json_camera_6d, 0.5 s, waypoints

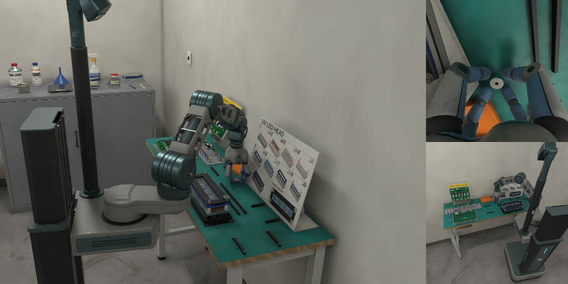R 105 162 1755, 2 91 41, -76 -25 60, 36, tips 0 -28 158, 27 0 157, 0 28 158, -28 0 158. Base. Camera 792, 3 -93 -36
{"arm": {"position": [0.105, 0.162, 1.755], "rotation": [-0.648, 0.328, -0.687, -0.761, -0.250, 0.598], "gripper": 0.036, "thumb": [0.000, -0.028, 0.158], "index": [0.027, 0.000, 0.157], "middle": [0.000, 0.028, 0.158], "ring": [-0.028, 0.000, 0.158]}, "base": [0.000, 0.000, 0.000]}

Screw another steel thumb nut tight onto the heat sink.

{"arm": {"position": [0.099, 0.166, 1.749], "rotation": [-0.648, 0.312, -0.695, -0.761, -0.248, 0.599], "gripper": 0.036, "thumb": [0.000, -0.028, 0.157], "index": [0.028, 0.000, 0.158], "middle": [0.000, 0.028, 0.157], "ring": [-0.028, 0.000, 0.157]}, "base": [0.000, 0.000, 0.000]}
